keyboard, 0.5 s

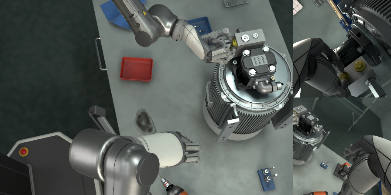R 3 816 156, 0 100 0, 98 0 22, 104, tips 9 -10 133, 25 112 135, 7 113 135, -11 113 131. L 213 1017 515, 98 1 20, -19 -7 98, 8, tips 17 -33 123, 19 -67 124, 7 -47 74, -11 -44 67. Camera 1492, -4 94 33, 100 4 0

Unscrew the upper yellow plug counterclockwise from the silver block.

R> w1 L> r1 k52 l10 x8 thumb 0 -4 -2 index 1 3 -2 middle 0 -1 -1 ring 0 -1 -2
